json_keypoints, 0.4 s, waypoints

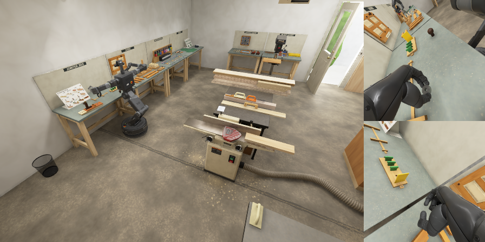R 340 -432 1066, 0 1 -100, 88 48 0, 6, tips 18 32 106, 18 62 108, 6 43 74, -10 40 66, -22 39 59. L 344 314 928, 1 0 -100, -11 99 0, 19, tips 15 -29 124, 24 -61 125, 6 -64 125, -10 -43 56, -22 -42 51. Base. Camera -2078 2027 2289, 35 -72 -59, -90 -43 -1
{"right": {"points": [340.1, -432.5, 1185.9, 328.4, -437.9, 1065.9, 351.4, -425.4, 1065.9], "thumb": [17.6, 31.8, 106.2], "index": [18.3, 62.5, 107.8], "middle": [6.4, 43.3, 74.1], "ring": [-9.7, 40.3, 66.0], "little": [-21.6, 38.9, 59.4]}, "left": {"points": [342.7, 314.2, 1048.5, 341.7, 333.2, 928.4, 346.1, 294.7, 928.5], "thumb": [14.8, -28.8, 124.3], "index": [23.8, -61.3, 125.4], "middle": [5.9, -63.8, 125.4], "ring": [-10.3, -43.2, 56.0], "little": [-22.0, -41.7, 50.7]}, "base": [0.0, 0.0, 0.000]}

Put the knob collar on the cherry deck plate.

{"right": {"points": [339.7, -432.2, 1186.2, 328.0, -437.6, 1066.1, 351.0, -425.2, 1066.2], "thumb": [17.6, 30.9, 106.3], "index": [18.3, 62.4, 107.8], "middle": [6.4, 43.4, 74.3], "ring": [-9.8, 40.4, 65.7], "little": [-21.5, 39.0, 59.5]}, "left": {"points": [261.9, 440.8, 1062.3, 264.5, 452.5, 942.3, 261.5, 429.0, 942.3], "thumb": [15.9, -43.3, 120.5], "index": [23.1, -54.1, 123.1], "middle": [5.9, -55.8, 121.4], "ring": [-10.8, -42.7, 55.6], "little": [-21.3, -40.9, 51.2]}, "base": [-0.1, 0.2, 0.000]}
